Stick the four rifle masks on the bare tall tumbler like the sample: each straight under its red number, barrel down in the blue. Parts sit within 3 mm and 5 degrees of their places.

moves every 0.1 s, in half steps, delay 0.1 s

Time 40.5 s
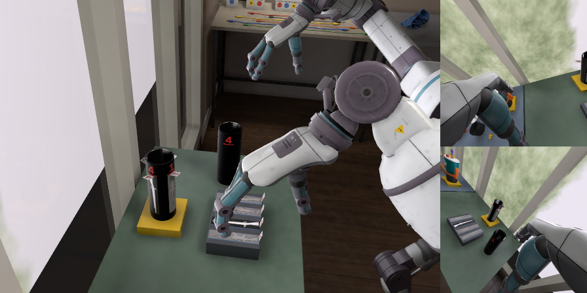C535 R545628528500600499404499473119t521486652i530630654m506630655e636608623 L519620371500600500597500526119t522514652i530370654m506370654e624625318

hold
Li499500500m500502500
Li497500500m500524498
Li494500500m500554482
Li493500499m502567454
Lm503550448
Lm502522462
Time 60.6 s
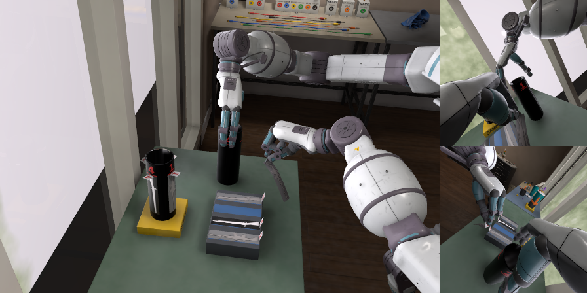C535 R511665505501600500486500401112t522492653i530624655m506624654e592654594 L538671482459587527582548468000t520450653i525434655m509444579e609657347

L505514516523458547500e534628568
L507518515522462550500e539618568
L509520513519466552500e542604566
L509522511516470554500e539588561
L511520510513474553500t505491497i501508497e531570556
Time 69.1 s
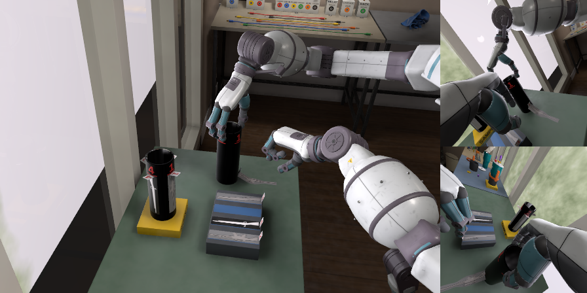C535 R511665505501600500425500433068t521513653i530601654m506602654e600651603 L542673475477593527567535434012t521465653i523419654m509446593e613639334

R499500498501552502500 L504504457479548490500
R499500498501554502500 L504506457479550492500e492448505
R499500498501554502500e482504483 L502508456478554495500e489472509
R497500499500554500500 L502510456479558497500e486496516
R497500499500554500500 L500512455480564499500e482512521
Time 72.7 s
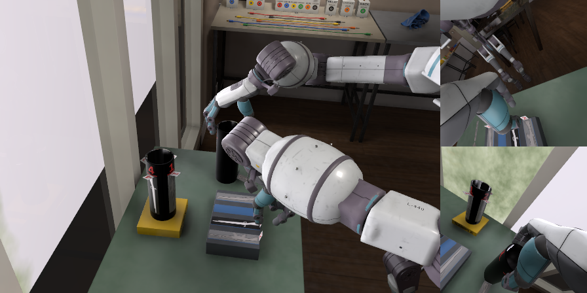C535 R510666505500600499401500514084t521506654i530610654m505611654e592655594 L533684430481598506403482487012t521465653i523419654m509446593e597622354

hold
hold
R500502500
R500504500
R500506500
R500512500
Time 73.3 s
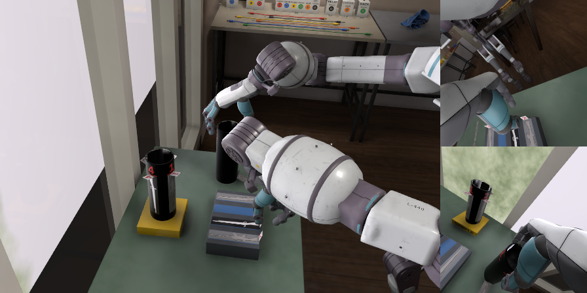C535 R510666505500600499401500514087t521505653i530612654m505612654e592655594 L533684430481598506403482487012t521465653i523419654m509446593e597622354

R500524500
R500532500
R500530500
R500522500
hold
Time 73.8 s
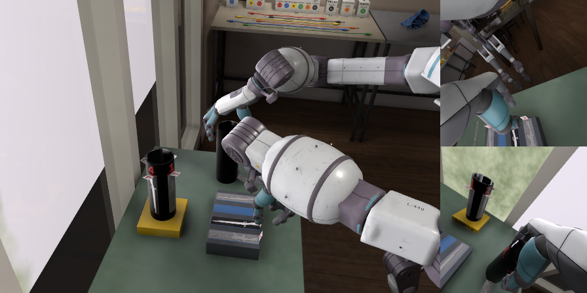C535 R510672505500600499401500514087t521505653i530612654m505612654e594657594 L533684430481598506403482487012t521465653i523419654m509446593e597622354

hold
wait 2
Rt501501500i500496500m500498500
Rt501504500i500494500m500495500
Ri500494500
Rt500504500i500494500m500495500
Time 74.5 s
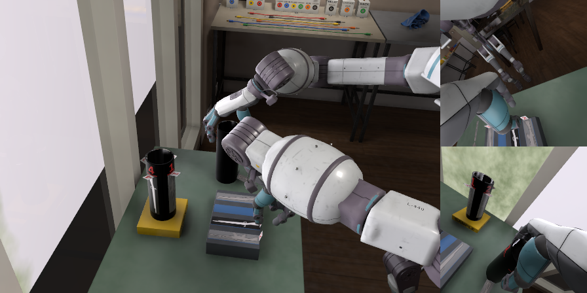C535 R510673505500600499401500514083t521506653i530608654m505611654e594658595 L533684430481598506403482487012t521465653i523419654m509446593e597622354

Rt500504500i500494500m500495500
Ri500494500m500495500
Rt500504500i500500501m500495500
Rt500504500i500502500m500495500
Rt500504500m501500500
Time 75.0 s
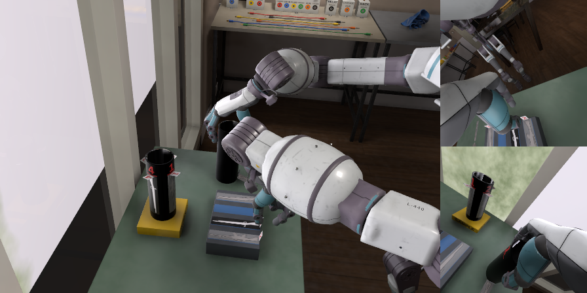C535 R510673505500600499401500514071t522511653i530601654m505603655e594658595 L533684430481598506403482487012t521465653i523419654m509446593e597622354

Rt500501500i500498500m500499500
Rt500508500i500493500m500497500
Rt500514499i499489500m500493499
Rt500518498i499488499m500492498
hold
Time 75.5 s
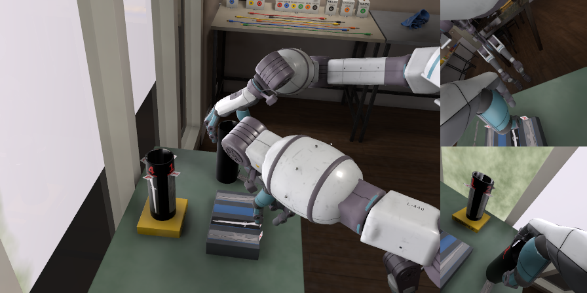C535 R510673505500600499401500514067t522514654i530600655m506603655e594658595 L533684430481598506403482487012t521465653i523419654m509446593e597622354

Rt501519498i500487499m500490499
hold
hold
R500498500
R498496501
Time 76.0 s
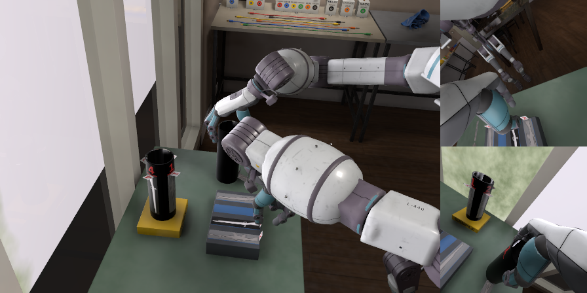C535 R510673505500600499401500514066t522514653i530599655m505602655e594658595 L533684430481598506403482487012t521465653i523419654m509446593e597622354

R496490500
R491484501500498500500
R486482500500492500500
R481482500500484500500
R478484500500472500500
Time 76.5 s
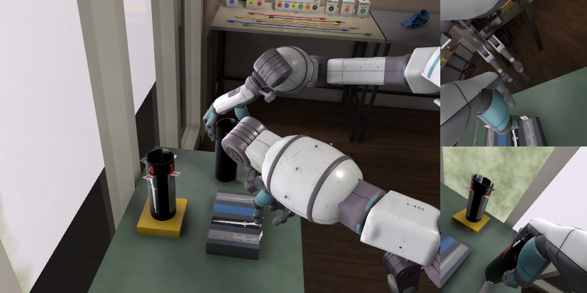C535 R508671505500600500401500511066t522514653i530599655m505602655e593657594 L533684430481598506403482487012t521465653i523419654m509446593e597622354

R476488499500460500500
R473494498498454501500
R468496499498450501500e509488513
R465498501497448499500e502488506
R462498500497448499500e494492499
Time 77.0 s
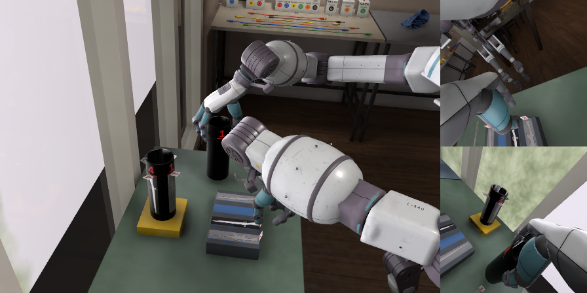C535 R502669505500600500403500476066t522514653i530599655m505602655e594654596 L533684430481598506403482487012t521465653i523419654m509446593e597622354

R462500500498448501500
R460498500498448501500
R460496500498450501500t499519498m501491498
R462498500499450498500
R462500500499450498500
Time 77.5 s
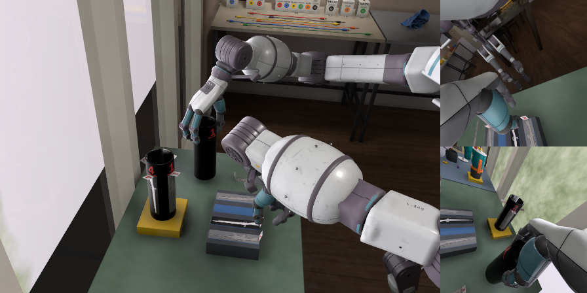C535 R491669505500600500424500435066t522514653i530599655m505602655e590654592 L533684430481598506403482487012t521465653i523419654m509446593e597622354

R462498500498448501500
R462500500498448501500
R462498500500450500500
R464500499500454500500
R467502500500458500500
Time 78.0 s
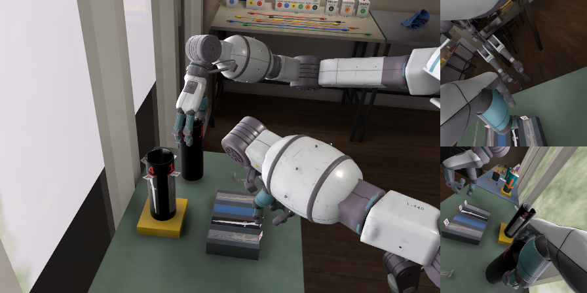C535 R481669505501600499461499408066t521514653i530599655m505602655e580653580 L533684430481598506403482487012t521465653i523419654m509446593e597622354

R477508501501468502500
R486510500501480502500
R494514502503490501500
R498512501
R500512500
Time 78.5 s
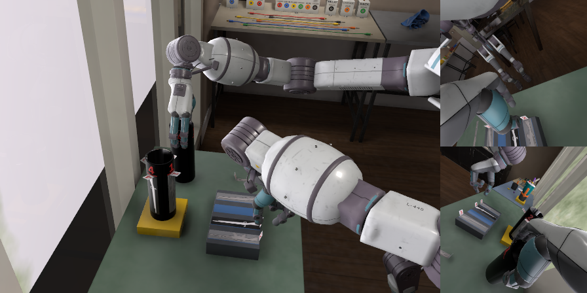C535 R475671505500600499486499401066t521514653i530599655m505602655e573651570 L533684430481598506403482487012t521465653i523419654m509446593e597622354

R500508500t501520498
R500508500
hold
R498508501
hold
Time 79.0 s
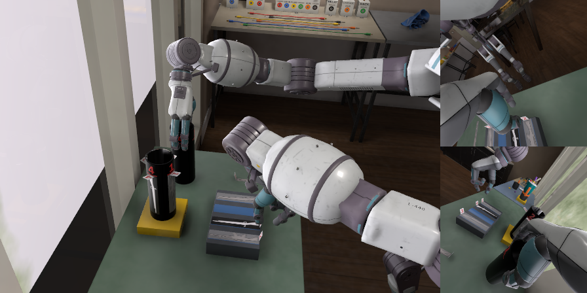C535 R475673505500600500486500401066t522514653i530599655m506601655e573652570 L533684430481598506403482487012t521465653i523419654m509446593e597622354

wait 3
L499502503500492500500
L500502504500482500500
L501504509500468500500
L501504513500454500500e509508485
L503506519502438499500e514504477
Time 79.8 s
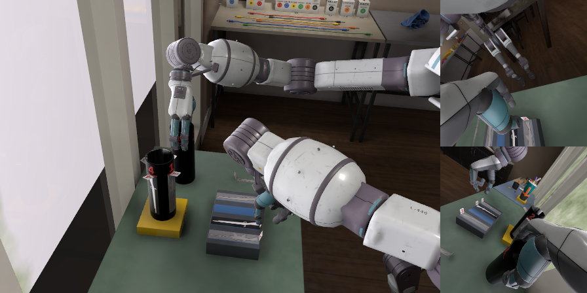C535 R475673505500600500486500401066t522514653i530599655m506601655e573652570 L533684432480598503406482470012t521465653i523419654m509446593e598623353

L503506524502430499500e516504473
L502506529502428499500e518506472
L500506533500428500500e515504476
L498504537501428502500e515496476
L497502540503428501500e513494480
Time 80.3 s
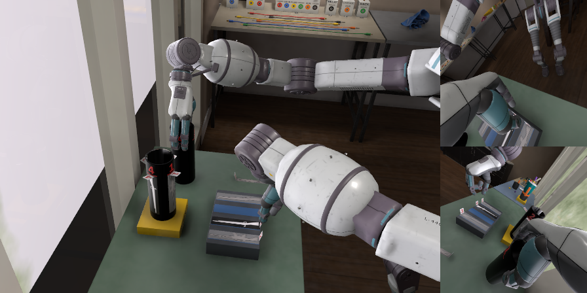C535 R475673505500600500486500401066t522514653i530599655m506601655e573652570 L534685438483598489442481421012t521465653i523419654m509446593e601624347

L494500542503428501500e511490484
L491502546503428501500e505484492
L490502551501428502500e498476501
L488500555501430502500e490470514
L487502561501430502500e487468520
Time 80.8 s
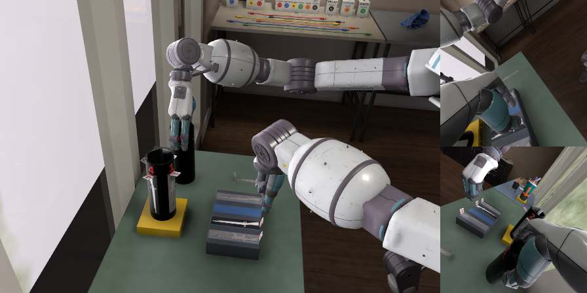C535 R475673505500600500486500401066t522514653i530599655m506601655e573652570 L532685450493598481502481402012t521465653i523419654m509446593e602620345

L482502564501428502500e479464535
L479502568501428502500e474462548
L477504572501430502500e468466561
L476506577499430503500
L471508580499430503500
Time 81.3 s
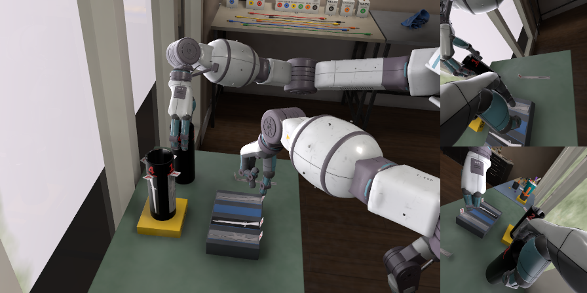C535 R475673505500600500486500401066t522514653i530599655m506601655e573652570 L528686467506598481561481423012t521465653i523419654m509446593e596611356

L467510585499430503500e461484599
L463516588499430503500e461490613
L461520594498428501500e464500625
L459524595497430502500e468528632
L459528592498436504500e475562628
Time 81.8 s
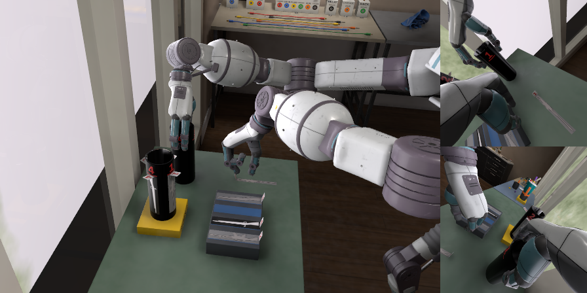C535 R475673505500600500486500401066t522514653i530599655m506601655e573652570 L520689489517598488595480475012t521465653i523419654m509446593e586608383

L464530580498446504500e486582611
L473526558499460503500e492576588
L480518536499474503500e499558558
L490510518499486503500e501534531
hold
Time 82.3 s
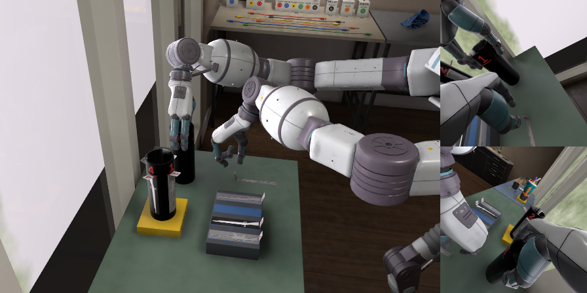C535 R475673505500600500486500401066t522514653i530599655m506601655e573652570 L512695505520598494597481512012t521465653i523419654m509446593e582625408

L498500501498500501500
hold
hold
L500502500
hold
hold
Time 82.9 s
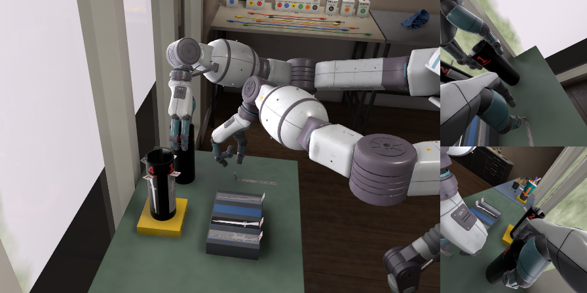C535 R475673505500600500486500401066t522514653i530599655m506601655e573652570 L512695506519598494597482513012t521465653i523419654m509446593e582626410

hold
hold
hold
L497502502
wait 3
L502510499t500498500e500514500
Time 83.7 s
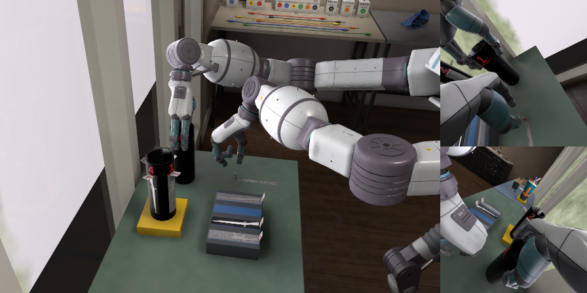C535 R475673505500600500486500401066t522514653i530599655m506601655e573652570 L512695506519598494597482513012t521465653i523419654m509446593e582627410

L503520498t500495500i500504500e502530496
L506536498t500495500e506546494
L508546497t500495500e505542497
L511550498500498500500t500496500i501504500
L508544497t500496500
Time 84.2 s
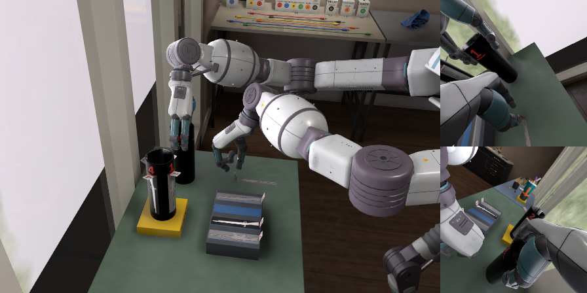C535 R475673505500600500486500401066t522514653i530599655m506601655e573652570 L514702505519598494597482513005t522460653i523422655m509446593e583634409

L506532498t500496500i501504500
L502518499t500496500i500504500
L500508500t500496500i500504500
Lt500496500i500504500
Lt500501500i501504500
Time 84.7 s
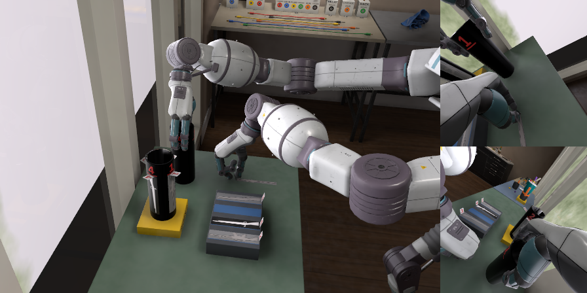C535 R475673505500600500486500401066t522514653i530599655m506601655e573652570 L515709505519598494597482514000t522454653i524428655m509446593e584638409

Li501504501
Li501504500
Lt500498500i500502500
Lt500492499i500505498m500500499
Lt501487497i501508497m500500496
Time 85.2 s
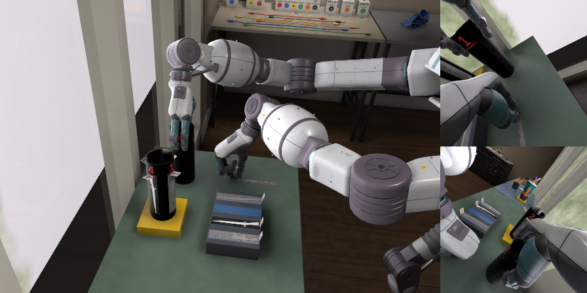C535 R475673505500600500486500401066t522514653i530599655m506601655e573652570 L515709505519598494597482514000t522455653i525434655m509446593e584638409

Lt501483494i502513494
Li502512495m500500496
Lt502484494i502513495m500500496
Lt502485495m500500496
Lm500500496
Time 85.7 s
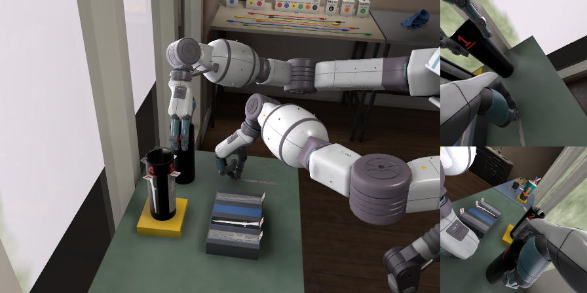C535 R475673505500600500486500401066t522514653i530599655m506601655e573652570 L515709505519598494597482514000t521451653i525436654m509446587e584638409

Lm500500496
hold
L498500501m500500496
L500498500
hold
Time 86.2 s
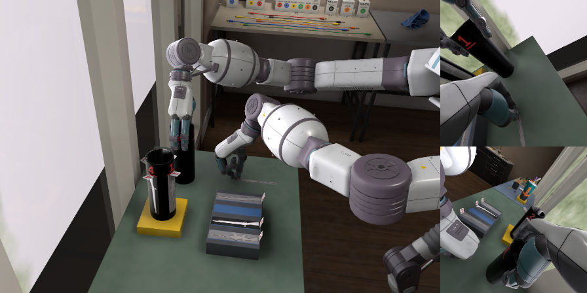C535 R475673505500600500486500401066t522514653i530599655m506601655e573652570 L515709505519598494597482514000t521451653i525436654m509446582e584638409

L502498499t502489497i502508497m500499498
L502498499t502493498i501504498
L502496499t501494498
L500496500
L500496500
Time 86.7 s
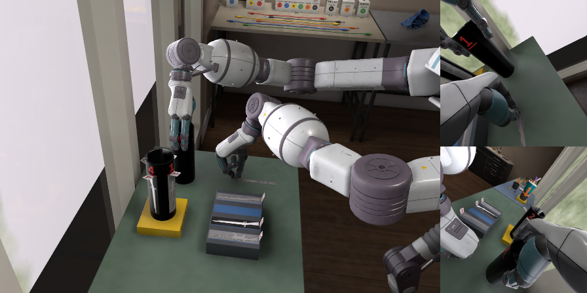C535 R475673505500600500486500401066t522514653i530599655m506601655e573652570 L516708505519598494597482514000t522451653i525435654m509445578e583638408

L500496500
L500496500
L500496500
L498496501
L498494501
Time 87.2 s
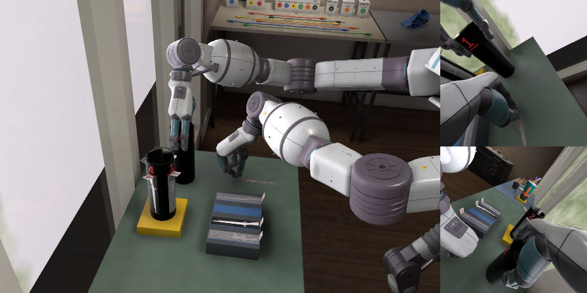C535 R475673505500600500486500401066t522514653i530599655m506601655e573652570 L516707505519598494597482514000t521451653i525435654m509445578e583638408

Lt502492498i501506499
L498494501t502490497i501507498
Lt502488497i501509497
L500496500t502487496i501510496
L498494501t503485495i502511496
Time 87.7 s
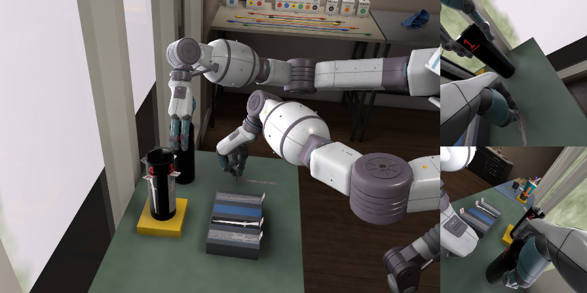C535 R475673505500600500486500401066t522514653i530599655m506601655e573652570 L516706505519598494597482514000t521452653i525436654m509445578e583637408

L497494499t503484494i502513495
L497494499
Li502512495
L497494499
L497494499
